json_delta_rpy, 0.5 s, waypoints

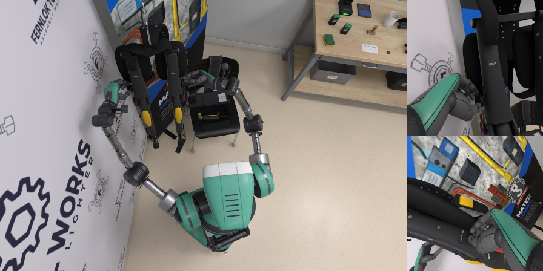R 584 -1 1407, 15 99 -7, 91 -16 -38, 3, tips 17 38 123, 20 57 126, 4 55 124, -12 52 120, -28 53 109. L 634 261 1405, 36 -60 -71, -88 3 -47, 14, tips 12 -33 123, 21 -65 126, 5 -58 124, -12 -56 121, -27 -58 110. Base. Camera -19 242 2409, 30 -20 -93, -39 -92 7

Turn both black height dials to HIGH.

{"right": {"position": {"x": 3.0, "y": 1.2, "z": -2.0}, "rotation": {"roll": 2.9, "pitch": 16.7, "yaw": 0.4}, "grip": 0.00, "thumb": {"thumb_x": -1.7, "thumb_y": 8.4, "thumb_z": -2.6}, "index": {"index_x": 0.0, "index_y": -11.9, "index_z": -4.4}, "middle": {"middle_x": 0.0, "middle_y": -0.9, "middle_z": -1.0}, "ring": {"ring_x": 0.0, "ring_y": 1.0, "ring_z": 0.0}, "little": {"little_x": 0.2, "little_y": 0.3, "little_z": 0.0}}, "left": {"position": {"x": -0.1, "y": -1.0, "z": -2.8}, "rotation": {"roll": -5.1, "pitch": -14.9, "yaw": 2.4}, "grip": 0.00, "thumb": {"thumb_x": 5.8, "thumb_y": -25.4, "thumb_z": -10.3}, "index": {"index_x": -0.4, "index_y": 20.9, "index_z": -6.6}, "middle": {"middle_x": 0.0, "middle_y": 6.4, "middle_z": -2.3}, "ring": {"ring_x": 0.0, "ring_y": 2.0, "ring_z": 0.0}, "little": {"little_x": 0.0, "little_y": 2.0, "little_z": 0.0}}, "base": {"forward": 0.1, "left": 0.0, "turn_left": 0.0}}
